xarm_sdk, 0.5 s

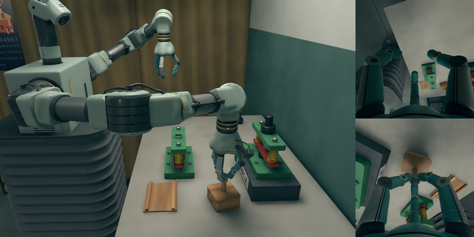R 596 -251 104, 0 -1 -100, -100 -1 0, 17, tips 0 -16 146, 14 8 146, -15 8 146. L 403 312 289, 0 0 -100, 96 29 0, 62, tips 0 39 146, 34 -19 146, -34 -20 147. Base. Camera 464 -913 563, -1 92 -38, 100 0 -3
right.set_servo_cartesian([596.0, -250.9, 103.5, -179.9, -0.4, -89.6])
right.set_gripper_position(104)
right.move_thumb(0.0, -16.2, 146.2)
right.move_index(14.3, 8.4, 146.2)
right.move_middle(-15.2, 8.2, 146.1)
left.set_servo_cartesian([403.0, 311.5, 289.5, -180.0, 0.0, 106.7])
left.set_gripper_position(371)
left.move_thumb(0.0, 38.8, 146.3)
left.move_index(33.9, -19.4, 146.4)
left.move_middle(-34.0, -19.6, 146.8)
base.move(0.0, 0.0, 0.0)

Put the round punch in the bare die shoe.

right.set_servo_cartesian([595.7, -250.2, 140.6, -179.9, -0.4, -89.6])
right.set_gripper_position(14)
right.move_thumb(0.0, -0.9, 137.7)
right.move_index(-5.0, -3.2, 134.0)
right.move_middle(4.6, -2.9, 133.9)
left.set_servo_cartesian([402.8, 311.5, 289.6, -180.0, 0.0, 106.7])
left.set_gripper_position(372)
left.move_thumb(0.0, 39.4, 146.5)
left.move_index(33.7, -19.6, 147.0)
left.move_middle(-34.1, -19.5, 146.8)
base.move(0.1, -0.1, 0.0)
